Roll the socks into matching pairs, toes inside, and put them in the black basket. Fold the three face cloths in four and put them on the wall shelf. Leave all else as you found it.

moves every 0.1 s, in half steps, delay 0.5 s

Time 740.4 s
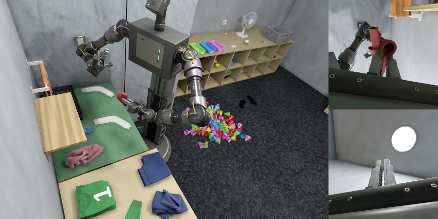C544 R435662526545414476487467593006e377721605 L464730498417500556446476420012e573695442

R487488518482530496500e502502496
R491492515486522496500e502502496
R495494511490514498500e499500497
R497498505495508497500
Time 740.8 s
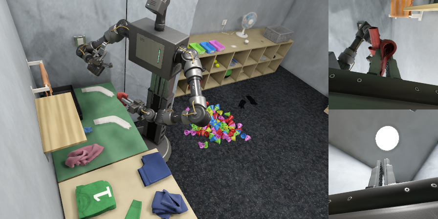C544 R431657532537408485520492598006e377721603 L464730498417500556446476420012e573695442

hold
R500500500500500500500
hold
hold
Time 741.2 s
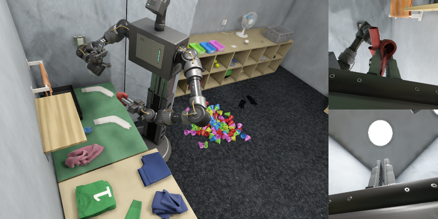C544 R428654537531405491545506589006e377721603 L464730498417500556446476420012e573695442

hold
R500506500e500506500 L500504500e498502499
R500518500e500518500 L500516500e498514499
R500532500e500532500 L500532500e498530499
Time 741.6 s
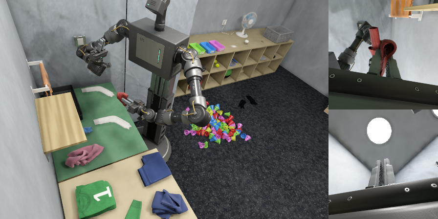C544 R428654537530405492548508587006e377721603 L464730498417500556446476420012e573695442

R500544500e500542500 L500546500e500542500
R500552500e504548502 L500554500e499550502
R500554500e504550502 L500554500e499550502
R500548500e502548501 L502546501e500546500
R500548500e500548500 L502546501e500546500
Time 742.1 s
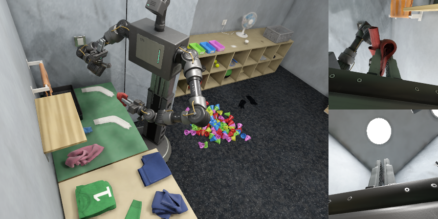C544 R428656538530405493548508588006e377723603 L464731498417500556446476420012e573696442

R500546500e500546500 L500546500e502546501
R500544500e500544500 L500544500e500546500
R500542500e500544500 L500542500e500544500
R502544501e500546500 L500544500e500546500
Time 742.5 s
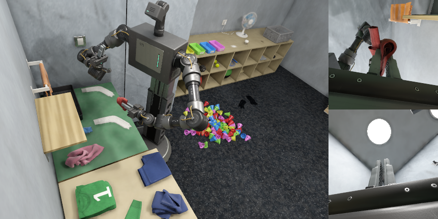C544 R428666537530405493548508588006e378732603 L464741498417500556446476420012e572705442

R502544501e500544500 L500544500e500546500
R500544500e500544500 L500544500e500544500
R500542500e500542500 L500544500e500544500
R500542500e500542500 L500542500e500542500
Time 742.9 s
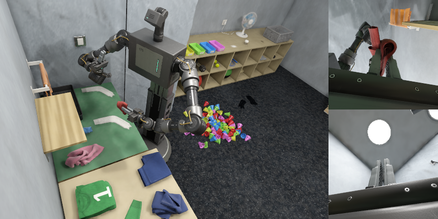C544 R428674537530405492548508588006e378741603 L464750498417500556446476420012e572714442

R500538500e498540499 L500538500e501540498
R500532500e495538496 L500530500e502536496
R500518500e495526496 L500518500e504524497
hold
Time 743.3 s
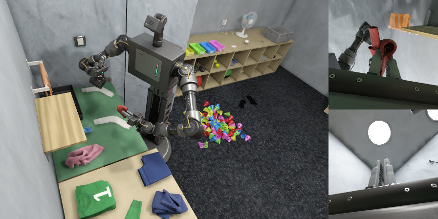C544 R428684537530405493548508588006e378750603 L464760498417500556446476420012e572723442

hold
hold
hold
hold
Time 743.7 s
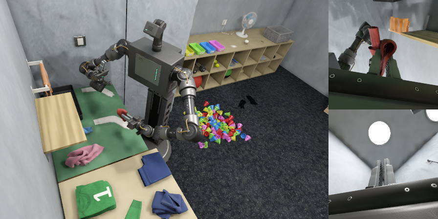C544 R428692537530405493548508588006e378758603 L464767498417500556446476420012e572731442

hold
hold
hold
B500500498
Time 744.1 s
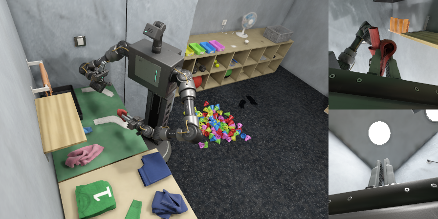C544 R428692537530405493548508588006e377759602 L464768498417500556446476420012e573733442

B500500496
B500500494
B500500493
B500500492
B500500490
B500500489
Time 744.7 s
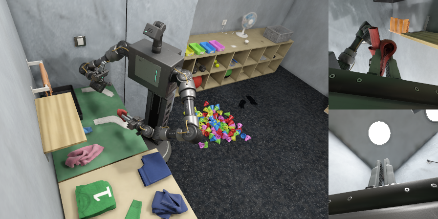C544 R428692538530405492548508587006e377759603 L464768498417500556445476420012e573733442

B500500488
B500500487
B500500485
B500500485
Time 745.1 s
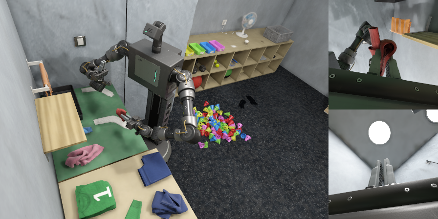C544 R427692539530405492550508586006e378759605 L462768500419500558444476421012e570733441

B500500484
B500500484
B500500483
B500500482
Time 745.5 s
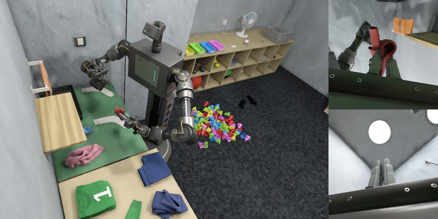C544 R425692543530405491553508585006e379759610 L459768502421500561441476423012e565733439

B500500482
B500500482
B500500482
B500500481
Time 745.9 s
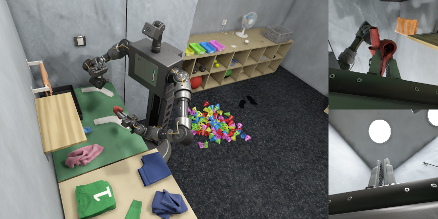C544 R424692547529405489557508582006e380759616 L455768504424500564437476426012e558733437

B500500482
B500500482
B500500482
B500500483
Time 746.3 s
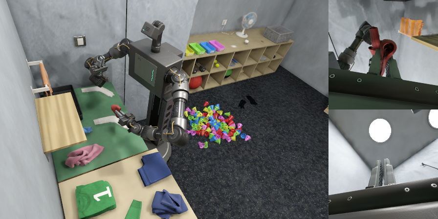C544 R422692551529405488560508579006e382759623 L452768507427500568434476429012e551733435

B500500484
B500500485
B500500485
B500500486
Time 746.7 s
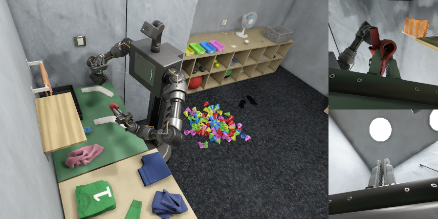C544 R420692557528405486565508576006e385759630 L448768511431500572430476433012e543733433

B500500487
B500500489
B500500491
B500500492
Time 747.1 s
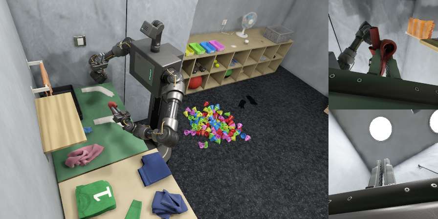C544 R419692561527405485568508572006e387759637 L444768514434500575427476436012e536733432

B500500493
B500500494
B500500495
hold
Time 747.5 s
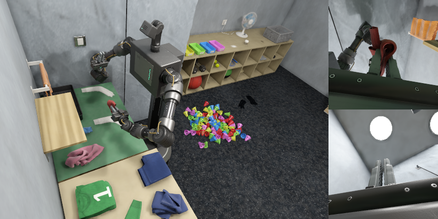C544 R419692565527405484571508570006e389759641 L442768517437500578425476439012e530733431

hold
B500500497
B500500494
B500500494
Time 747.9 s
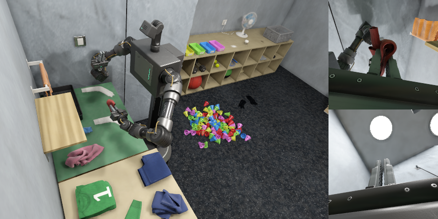C544 R418692567526405484572508569006e391759644 L441768518438500579424476440012e527733431

hold
hold
hold
hold
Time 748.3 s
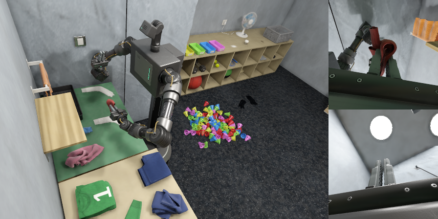C544 R418692567526405483573508568006e391759645 L440768519439500579423476441012e526733431

hold
hold
hold
hold
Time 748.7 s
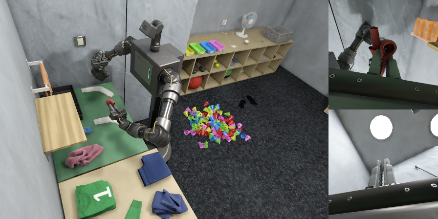C544 R418692568526405483574508567006e392759646 L440768520440500580423476441012e524733431

hold
hold
hold
hold
hold
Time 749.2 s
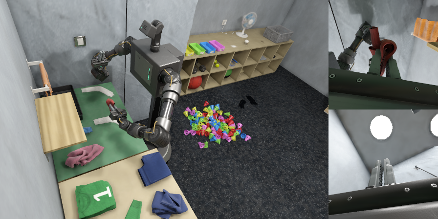C544 R418692568526405483573508567006e392759646 L440768520440500580423476441012e524733431

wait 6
Re520522505
Re540542508
Re557556506
Re561556502
Re565556497
Re568556492
Re568554486
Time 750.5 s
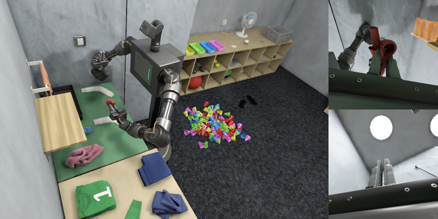C544 R418692568526405483573508567006e393761647 L440768520440500580423476441012e524733431

Re570552477
Re573550470
Re572546463
Re574544455
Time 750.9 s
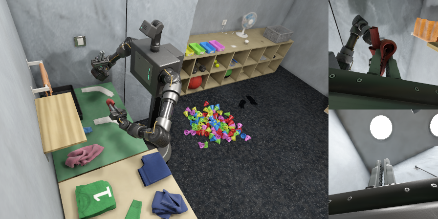C544 R418692568526405483573508567006e405772647 L440768520440500580423476441012e524733431

Re575540447
Re574534442
Re571528434
Re561522436
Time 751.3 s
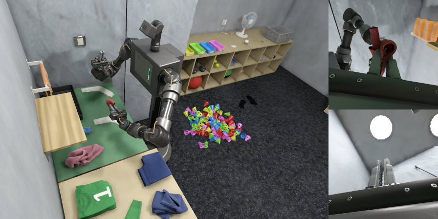C544 R418692568526405483573508567006e419782643 L440768520440500580423476441012e524733431

hold
hold
hold
hold
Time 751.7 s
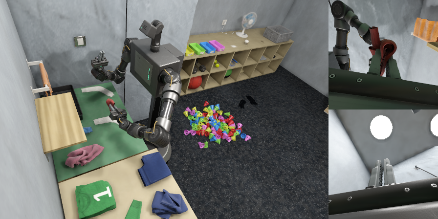C544 R418692568526405483574508567006e434790633 L440768520440500580423476441012e524733431

hold
hold
B500500499
B500500497
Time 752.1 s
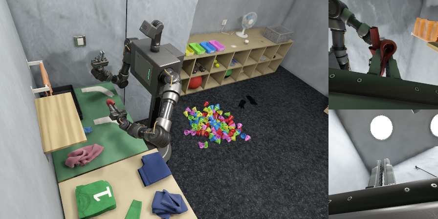C544 R418692568526405483574508567006e442793625 L440768519440500580423476441012e524733431

B500500495
B500500494
B500500493
B500500491
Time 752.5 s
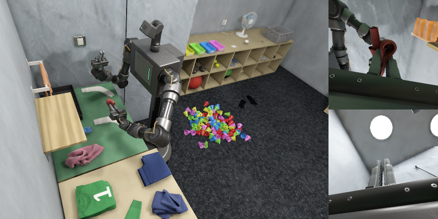C544 R418692568526405483573508567006e441793625 L440768520440500580423476441012e524733431

B500500490
B500500489
B500500488
B500500486
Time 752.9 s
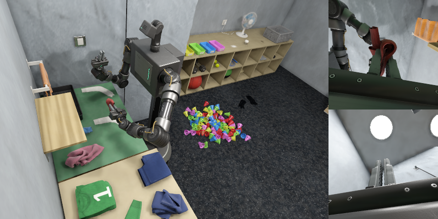C544 R418692569526405483574508566006e442793626 L439768520441500580422476442012e523733431

B500500485
B500500484
B500500484
B500500483
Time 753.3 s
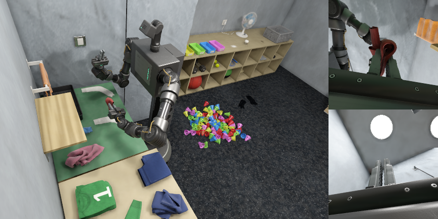C544 R418692572526405482576508565006e443793628 L438768522442500582421476444012e519733430

B500500483
B500500482
B500500482
B500500482
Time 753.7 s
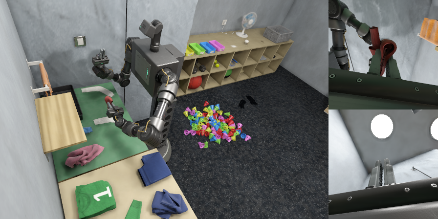C544 R418692576525405481579508561006e445793631 L435768526446500584418476448012e512733430

B500500481
B500500481
B500500482
B500500483
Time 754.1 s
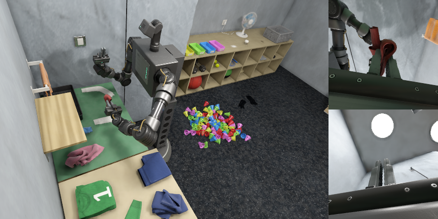C544 R417692581524405480582508557006e448793634 L432768530451500587416476452012e504733431

B500500483
B500500483
B500500484
B500500484
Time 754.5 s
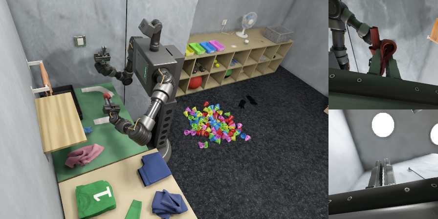C544 R418692587523405479585508553006e451793638 L430768535455500590413476457012e496733432

B500500486
B500500487
B500500488
B500500489
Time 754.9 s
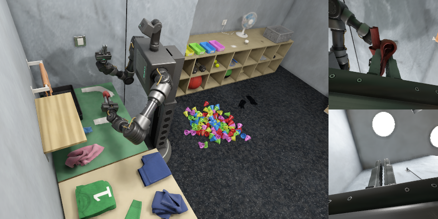C544 R418692591521405477587508548006e454793641 L428768539460500592411476461012e489733433

B500500490
B500500492
B500500493
B500500495
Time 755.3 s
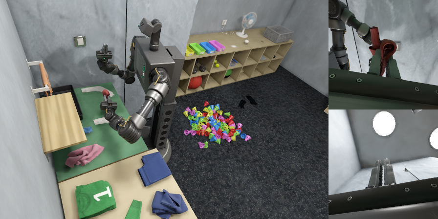C544 R418692596520405477589508545006e456793644 L426768543464500593409476465012e483733434

B500500496
B500500498
hold
B500500499
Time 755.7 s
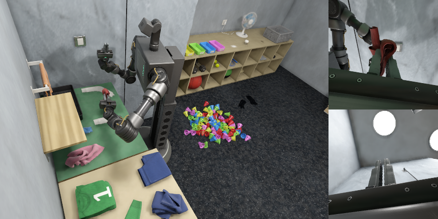C544 R419692599520405476590508542006e458793645 L425768545467500594408476468012e478733435

B500500498
B500500496
B500500494
B500500493
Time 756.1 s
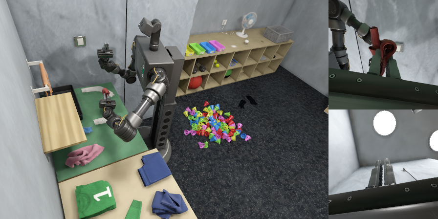C544 R419692600519405476591508541006e459793646 L424768547468500595408476469012e477733436

B500500492
B500500490
B500500489
B500500488
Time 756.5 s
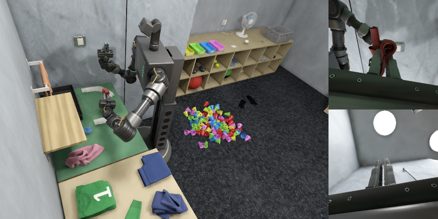C544 R419692600519405476591508540006e459793646 L424768547468500595408476469012e476733436

B500500487
B500500485
B500500485
B500500484
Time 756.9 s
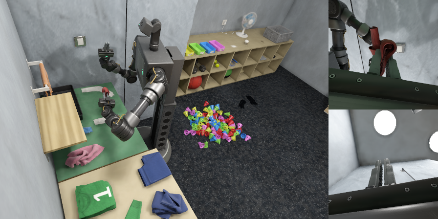C544 R420692602519405475592508538006e461793648 L423768549471500596407476471012e472733437

B500500483
B500500482
B500500482
B500500482
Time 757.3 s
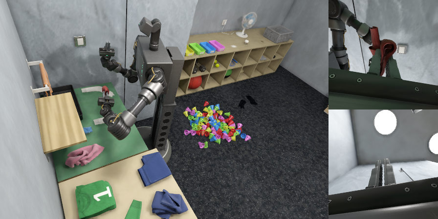C544 R421692606518405474594508534006e463793650 L422768553474500597406476475012e467733439

B500500482
B500500482
B500500482
B500500482
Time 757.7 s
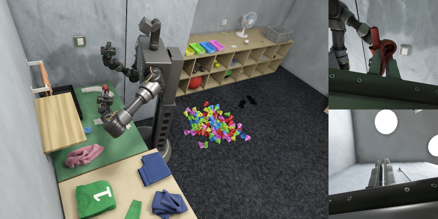C544 R422692611517405474595508530006e467793652 L421768557479500598405476480012e460733441

B500500482
B500500482
B500500483
B500500484
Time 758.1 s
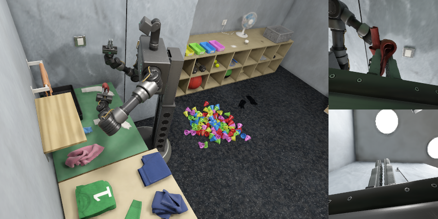C544 R424692616515405473597508525006e471793655 L420768562484500599404476485012e453733444

B500500485
B500500486
B500500487
B500500488
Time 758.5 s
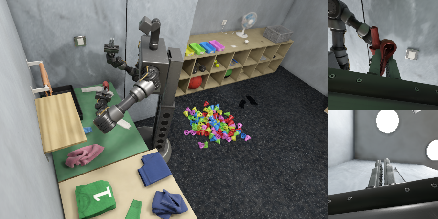C544 R426692620514405472598508520006e475793657 L419768567489500599403476490012e445733448

B500500489
B500500490
B500500492
B500500493
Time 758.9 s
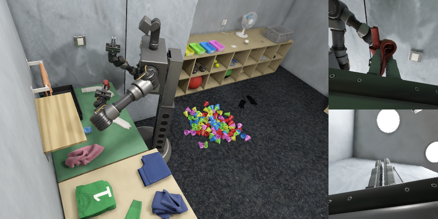C544 R427692624512405471598508516006e478793659 L418768571493500600403476494012e440733451

B500500495
B500500496
hold
B500500498
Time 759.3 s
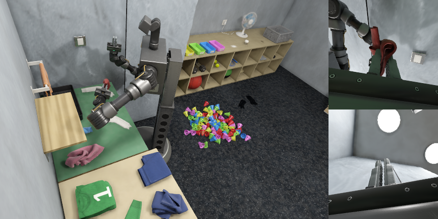C544 R429692627511405471599508512006e481793660 L418768575497500600403476497012e435733454

B500500497
B500500495
hold
hold
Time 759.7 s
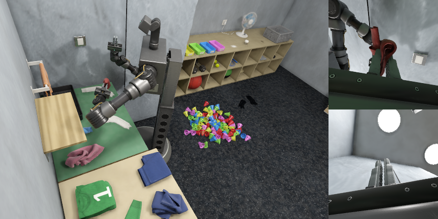C544 R430692629511405471599508510006e482793660 L418768577499500600403476499012e433733455

hold
hold
L500500500500500500500
hold
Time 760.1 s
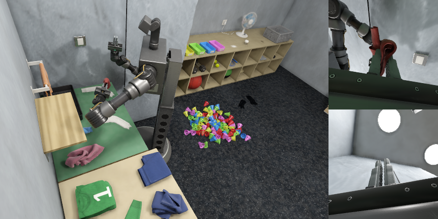C544 R430692629511405471599508510006e483793661 L418768577500500600403476500012e432733456

hold
hold
hold
hold
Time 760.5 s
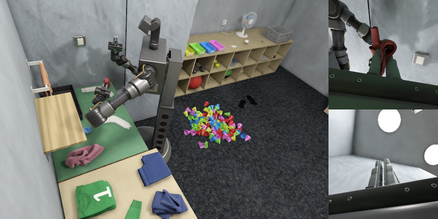C544 R430692630511405471599508509006e483793661 L418768578500500600403476500012e432733456

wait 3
L497502501497500501500
L493504501495500502500
L485506500491498505500
L478508501489498506500
L471512502483496508500
L463514503480494510500
L459518503475494511500
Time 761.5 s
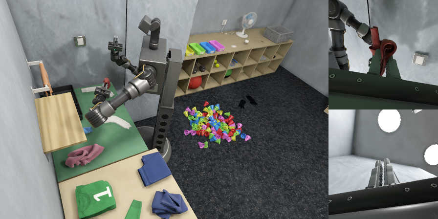C544 R430692630511405471599508509006e483793661 L418768578499500600403476499012e432733456

L454520503474492512500
L448522502472492513500
L446522501470492512500
L442522502469492514500e468458527
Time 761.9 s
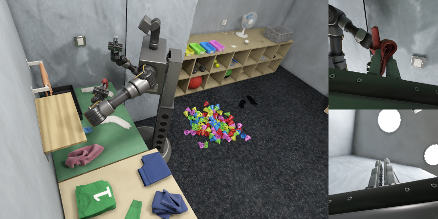C544 R430692630511405471599508509006e483793661 L414770578497508600404472499012e430730456

L442524502466490515500e466454530
L440524501466490515500
L441522499469490514500
L441522499469490514500
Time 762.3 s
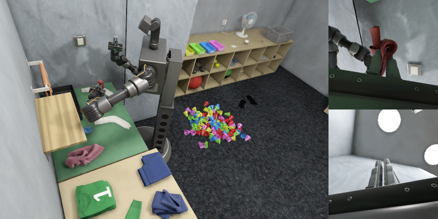C544 R430692630511405471599508509006e483793661 L404774578490524597406465499012e426725459

L442522497469490514500
L444520498472492513500
L444518498474492514500
L445518499474492514500
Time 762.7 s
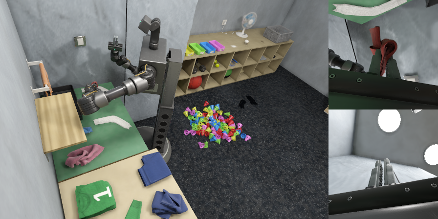C544 R430692630511405471599508509006e483793661 L393779579481543588410456502012e420717464

L445518499472492513500e473466554
L444518498469492514500
L441516499469490514500
L439516498468490516500
